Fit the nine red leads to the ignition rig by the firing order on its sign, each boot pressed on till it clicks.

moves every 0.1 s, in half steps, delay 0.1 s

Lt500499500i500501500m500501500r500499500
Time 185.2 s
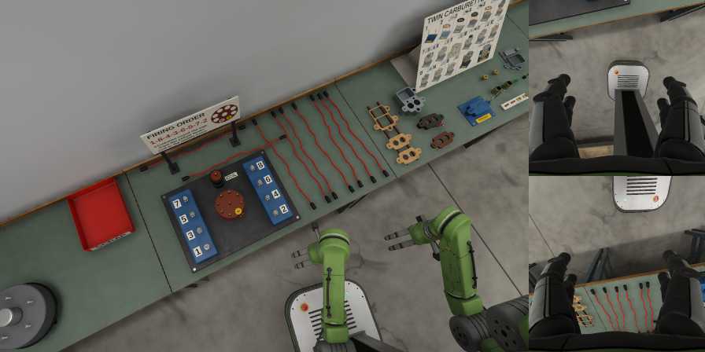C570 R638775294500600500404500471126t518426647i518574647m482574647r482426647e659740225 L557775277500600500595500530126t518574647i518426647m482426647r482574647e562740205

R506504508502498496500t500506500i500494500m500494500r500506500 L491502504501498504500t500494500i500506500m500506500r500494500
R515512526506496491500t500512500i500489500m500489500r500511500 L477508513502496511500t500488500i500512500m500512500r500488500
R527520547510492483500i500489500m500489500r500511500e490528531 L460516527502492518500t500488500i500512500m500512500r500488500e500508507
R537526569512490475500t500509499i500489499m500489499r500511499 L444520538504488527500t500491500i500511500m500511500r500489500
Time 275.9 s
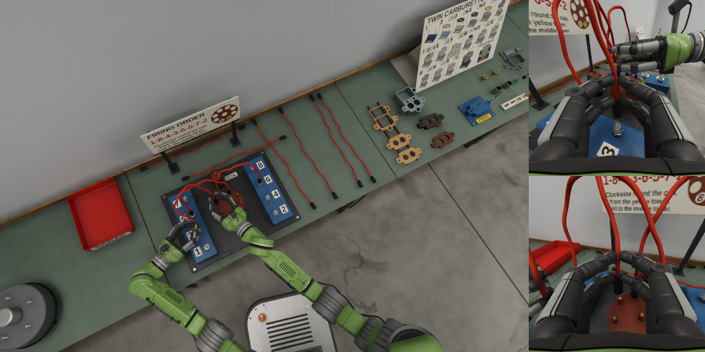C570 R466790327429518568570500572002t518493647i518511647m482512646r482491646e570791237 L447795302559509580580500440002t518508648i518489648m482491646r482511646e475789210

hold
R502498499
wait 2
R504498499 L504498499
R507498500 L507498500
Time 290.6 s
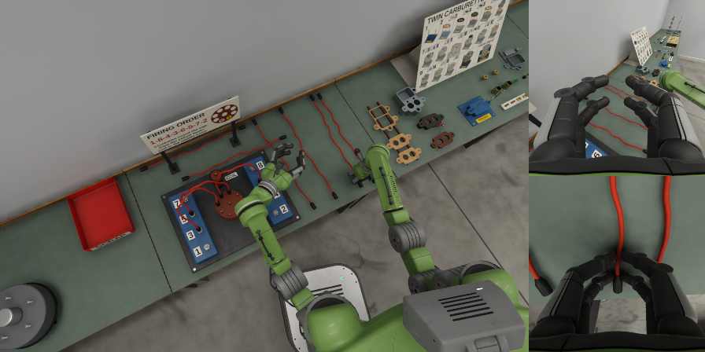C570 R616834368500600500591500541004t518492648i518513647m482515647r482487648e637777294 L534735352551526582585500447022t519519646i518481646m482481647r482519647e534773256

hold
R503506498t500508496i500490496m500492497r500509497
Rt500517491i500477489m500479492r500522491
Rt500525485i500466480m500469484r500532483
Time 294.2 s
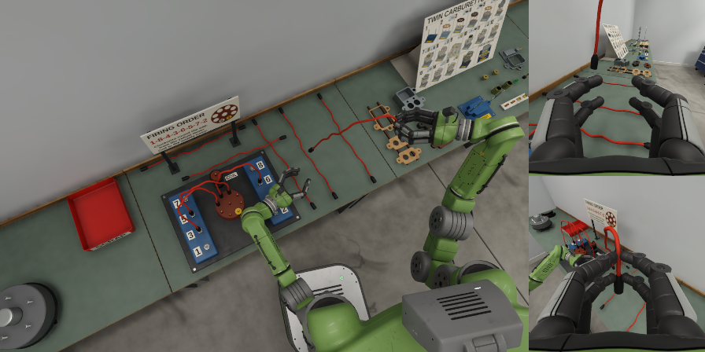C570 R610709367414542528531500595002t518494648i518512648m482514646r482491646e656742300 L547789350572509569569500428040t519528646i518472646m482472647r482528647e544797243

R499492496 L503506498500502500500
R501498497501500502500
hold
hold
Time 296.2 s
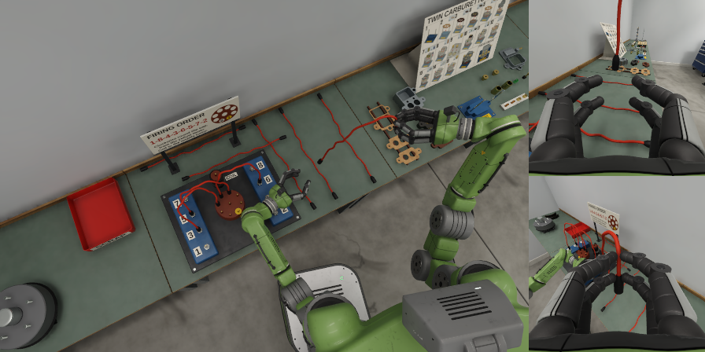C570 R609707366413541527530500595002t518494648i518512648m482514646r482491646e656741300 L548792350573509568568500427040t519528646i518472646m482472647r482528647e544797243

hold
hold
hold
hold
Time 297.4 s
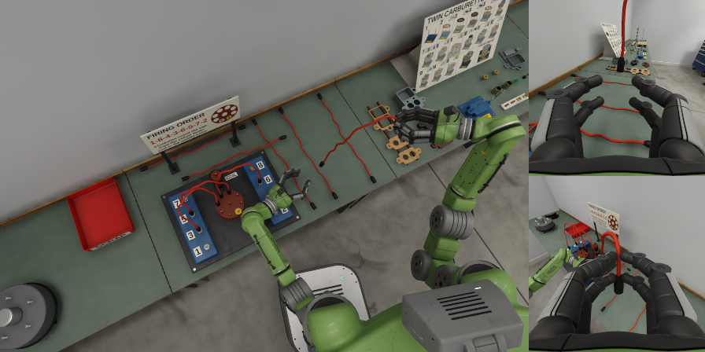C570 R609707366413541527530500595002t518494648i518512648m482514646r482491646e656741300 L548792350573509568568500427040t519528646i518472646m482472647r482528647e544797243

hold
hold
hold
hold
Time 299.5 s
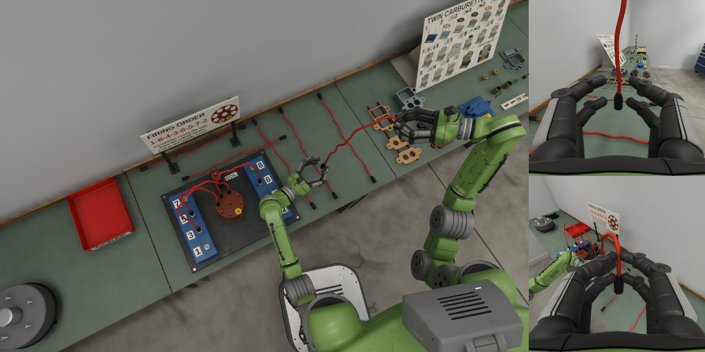C570 R609707366413541527530500595002t518494648i518512648m482514646r482491646e656741300 L564782360573503568568505427031t519524647i518477646m482477646r482523646e546797247

L511500505498500501500t500495500i500505500m500504500r500496500
L520500511497500502500
L518500509497500502500t500495500
L514500507t500495500i500505500m500504500r500496500
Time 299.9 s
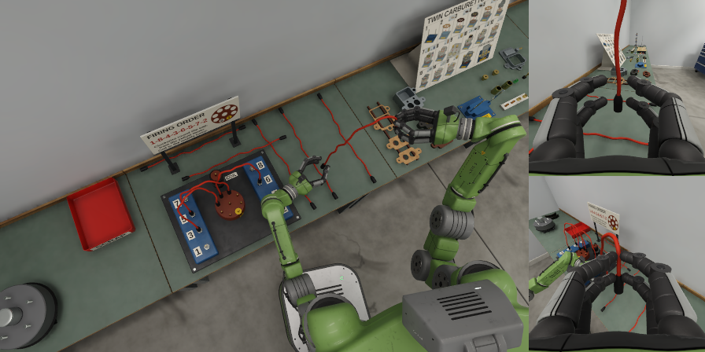C570 R609707366413541527530500595002t518494648i518512648m482514646r482491646e656741300 L566782361573505568568504426025t519521647i518479647m482479646r482522646e546796248

L508498504t500495500i500505500m500504500r500496500
L504500502t500495500i500505500m500504500r500496500
Lt500495500i500505500m500504500r500496500
Lt500495500i500505500m500504500r500496500
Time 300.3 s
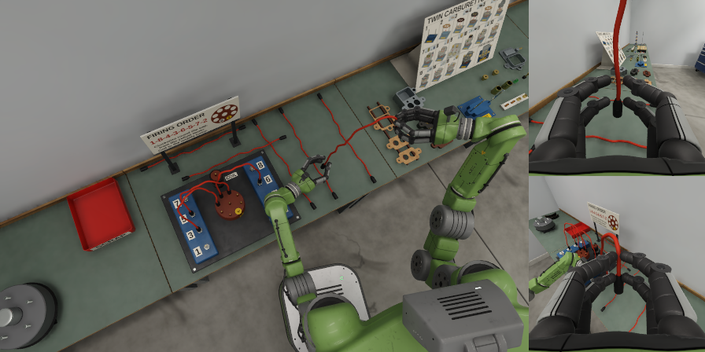C570 R609707366413541527530500595002t518494648i518512648m482514646r482491646e656741300 L568782363573506568568504426014t519515647i518485647m482483646r482517646e546796249

L501498497t500495500i500505500m500504500r500496500
Lt500495500i500505500m500504500r500496500
Lt500495500i500505500m500504500r500496500
Lt500494499i500506499m500499500r500501500
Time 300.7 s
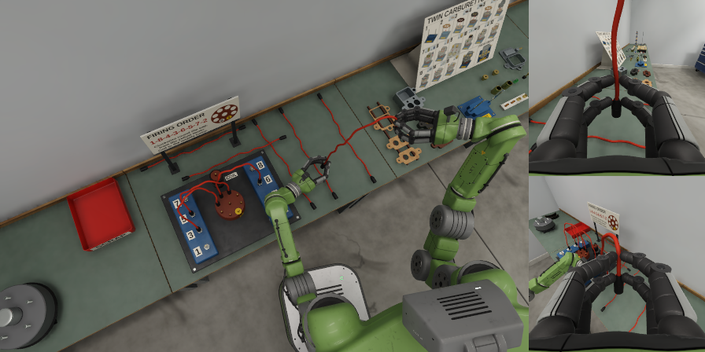C570 R609707366413541527530500595002t518494648i518512648m482514646r482491646e656741300 L568782363573506568568504426005t519510647i518489647m482486647r482514646e546796249

Lt500493499i500507499m500499500
Lt500496498i500504498m500502499r500498499
Lt500490495i500514494m500513496r500488496
Lt500486493i500519491m500518493r500482493
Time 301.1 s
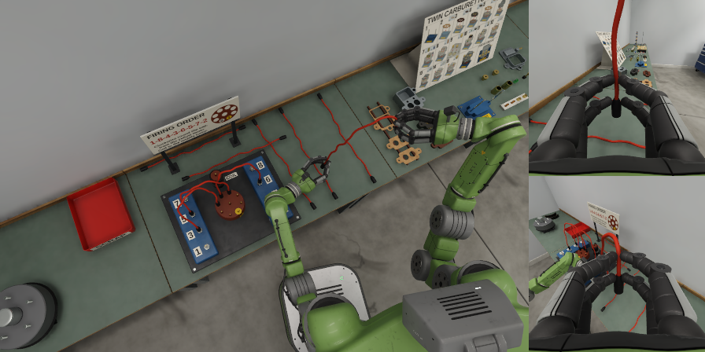C570 R609707366413541527530500595002t518494648i518512648m482514646r482491646e656741300 L568782363573506568568504426004t518509648i518489648m482486647r482514647e546796249

hold
Li500520491m500517493
Lt500485493r500484493
Li500521490m500518492r500483493
R494502495500498500500 L494494495t500484492i500522489m500519491r500482492
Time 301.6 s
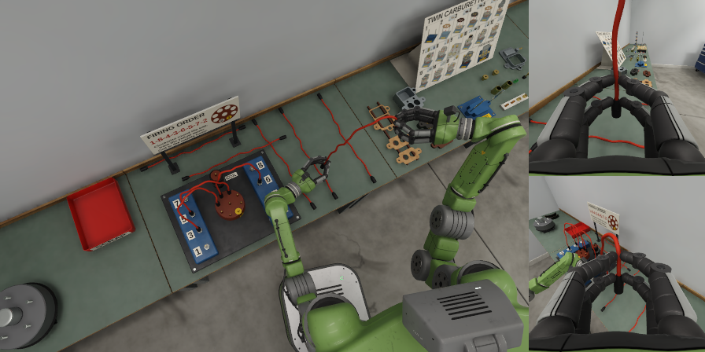C570 R609707366413541527530500595002t518494648i518512648m482514646r482491646e656741300 L568782363573506568568504426003t518509648i518489648m482488647r482512646e546796249

R466526482499488496500e485524513 L469472480497500502500e498496501
R435550469500478493500e470542520 L444448463493502505500t500483492i500523489m500520491r500481492e487478499
R420560465499474491500 L431436455491502504500t500482491i500525487m500522489r500479490e479472505
R419562463499474491500 L429436452491502504500t500480489i500528485m500525487r500476488
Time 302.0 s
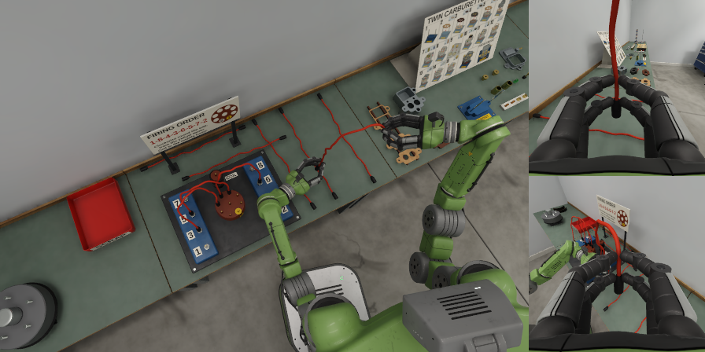C570 R599715362412544518519499598002t518494648i518512648m482514646r482491646e653746302 L560775358573509567567503426003t518509648i518489648m482488646r482511646e545794249

R424564462498474494500 L426444451492500503500t500478488i500531483m500528485r500473486
R429564466498478494500 L425452454492496503500t500476486i500533480m500530483r500471483
R434564470499482498500 L422466454495490503500t500475485i500535478m500532481r500469482
R440564473498486501500 L417480450497484502500i500535479
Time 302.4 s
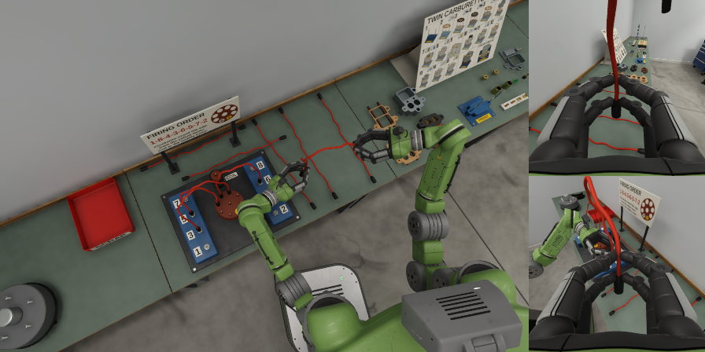C570 R582729354412548502502500600002t518494648i518512648m482514646r482491646e644753300 L543764348571515568569500428003t518508647i518489647m482488646r482511646e540789249

R446566474499492503500 L414496448497480502500t500475486
R448566477500496507500 L409508448498476501500
R451568478498498508500 L407514449498474501500
R452568479500498507500 L409516451498472501500
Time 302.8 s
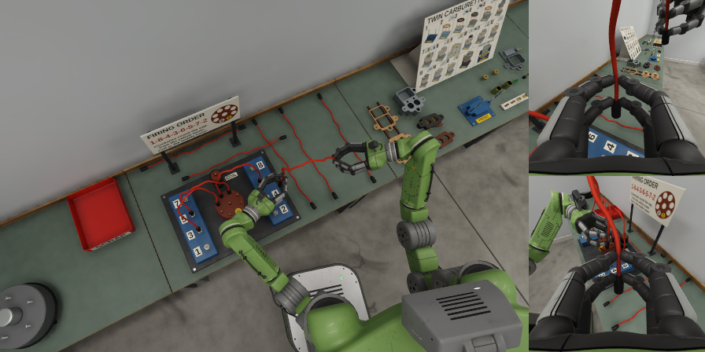C570 R570744349411545496496500600002t518494648i518512648m482514646r482491646e639765295 L523764337559517579580500440003t518508647i518489647m482488646r482511646e538789243

R452568479500496507500 L407516449498472501500
R452568479498496508500 L407516449498472501500
R451568478500498510500 L407516449500472500500
R451568478501498509500 L407518449500472500500
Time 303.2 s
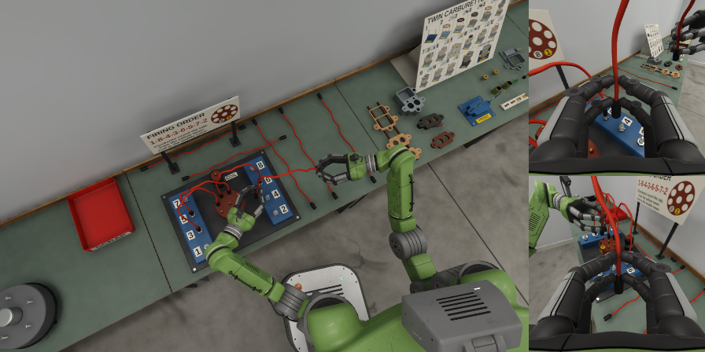C570 R559760345408540494494501600002t518494648i518512648m482514646r482491646e637776289 L502768327541518589591500458003t518508647i518489647m482488646r482511646e538790239

R452566479500498507500 L407516449498470501500
R452566479498498508500 L409516451498470501500
R452564479500498510500 L417518457498474501500
R450560480500500510500 L428520465498476501500
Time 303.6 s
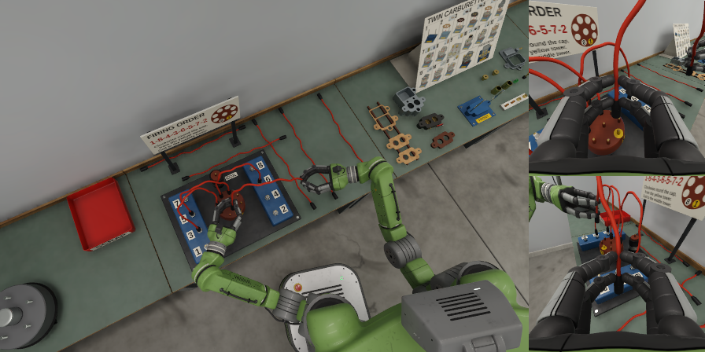C570 R547775340406534492492500600002t518494648i518512648m482514646r482491646e635785282 L481772316522519596598500478003t518508647i518489647m482488646r482511646e536790236

R449552486500500510500 L444524478501478502500
R447544490499500513500 L462528490501482502500
R447536493498502516500 L482532502500486500500
R446532496498502516500 L496536512500488500500
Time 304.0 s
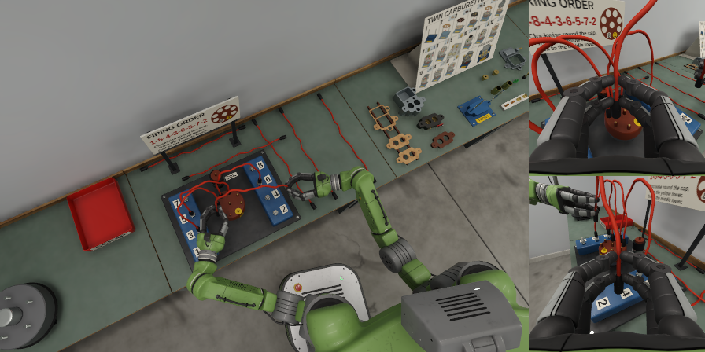C570 R535786338404526492492500600002t518494648i518512648m482514646r482491646e633791279 L470778313508519598600500492003t518508647i518489647m482488646r482511646e535792234

R444528497500502514500 L502536518501490502500
R444528497500502514500 L505534518503492501500
R452524497498502516500 L504530517502494499500
R462518497499504513500 L505526514500494500500
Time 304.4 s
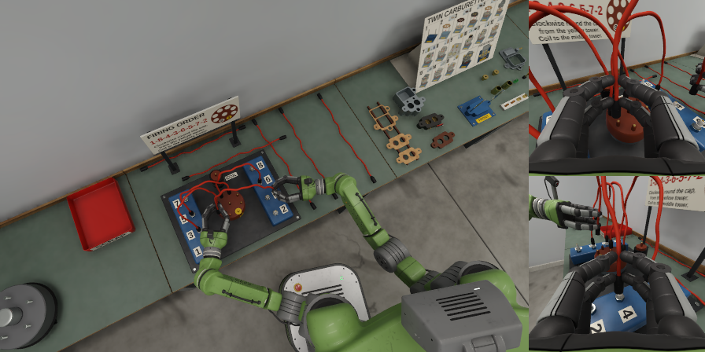C570 R522793337401515493493500600002t518494648i518512648m482514646r482491646e629794280 L470786317502518598600500498003t518508647i518489647m482488646r482511646e539795234

R473512496500502507500 L503518508
R483506497499500506500 L503510505500498500500
R492502498 L504502502500498500500
R499498498501502502500
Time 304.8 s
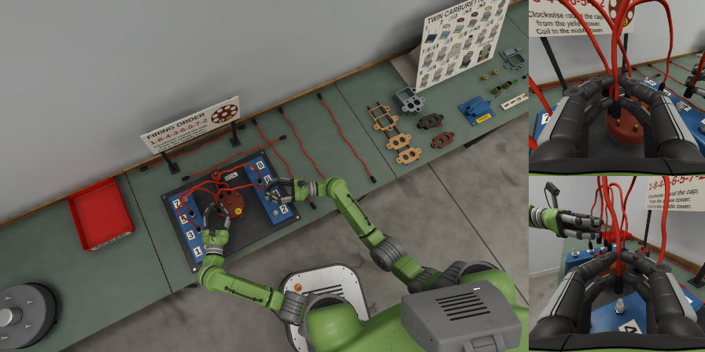C570 R516795337401509494494501600002t518494648i518512648m482514646r482491646e626795281 L470790319499518598600500501003t518508647i518489647m482488646r482511646e541797234

hold
R503498498500500500500
hold
L502500499
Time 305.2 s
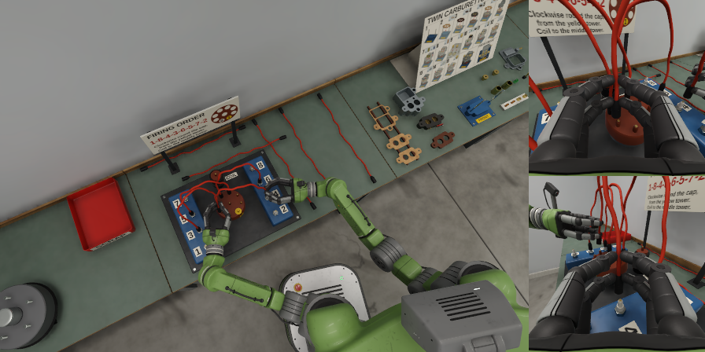C570 R516795337401509494494500600002t518494648i518512648m482514646r482491646e626795280 L470790319499518598600500501003t518508647i518489647m482488646r482511646e542797234

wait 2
R503498501
L504496499
R504498499
hold
